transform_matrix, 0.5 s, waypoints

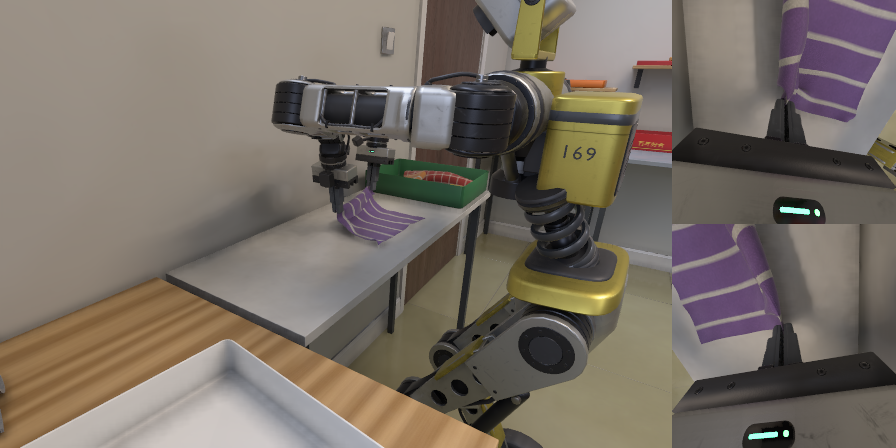R 511 -246 71, -1 18 -98, 100 4 0, 3. L 473 -23 67, 1 -17 -99, -100 -4 0, 2. Base. Camera -150 805 413, 57 -75 -35, -79 -61 1
right matrix: -0.036 0.999 -0.007 0.511 0.984 0.036 0.177 -0.246 0.177 0.000 -0.984 0.071; gripper: 0.003
left matrix: 0.038 -0.999 0.009 0.473 -0.985 -0.039 -0.168 -0.023 0.168 -0.003 -0.986 0.067; gripper: 0.002
base: 0.000 0.000 0.000

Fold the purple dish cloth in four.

right matrix: -0.036 0.999 -0.004 0.544 0.984 0.036 0.175 -0.246 0.175 0.003 -0.984 0.047; gripper: 0.004
left matrix: 0.038 -0.999 0.013 0.504 -0.985 -0.040 -0.169 -0.023 0.169 -0.006 -0.986 0.048; gripper: 0.000
